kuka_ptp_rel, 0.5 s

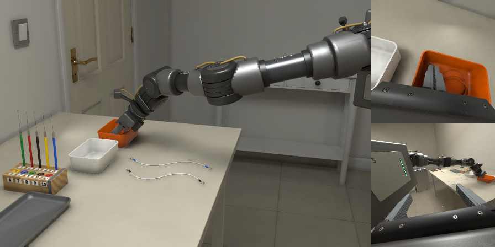R joints 36 44 -16 132 -56 36 -107, 348 -116 291, -25 97 -7, 97 25 5, 110. L joints 68 45 -70 51 -39 -36 -72, 744 587 29, 57 40 -72, 57 -82 0, 2. Torso joints 734. Camera -383 1350 533, 67 -66 -32, -70 -72 1

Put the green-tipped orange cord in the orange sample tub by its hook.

R: PTP_REL {A1 0.00, A2 0.01, A3 -0.01, A4 -0.05, A5 -0.01, A6 0.04, A7 -0.04}
L: PTP_REL {A1 0.07, A2 -0.03, A3 -0.01, A4 -0.06, A5 -0.07, A6 -0.01, A7 -0.01}
L: GRIP(15.5)
